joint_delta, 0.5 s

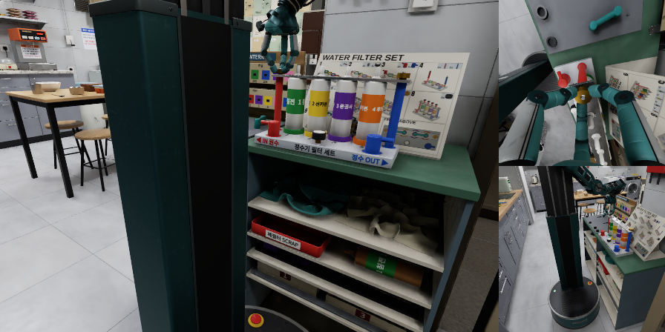R joints -113 41 52 38 -108 73, -170 421 973, 0 1 -100, 68 73 0, 19, tips 0 -16 151, 17 10 152, -14 8 151. Torso joints 824. Base. Camera 241 -335 983, -53 78 -35, 82 57 2

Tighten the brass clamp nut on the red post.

R488568365442459322501t500499500i501500500m499500500 B500500500
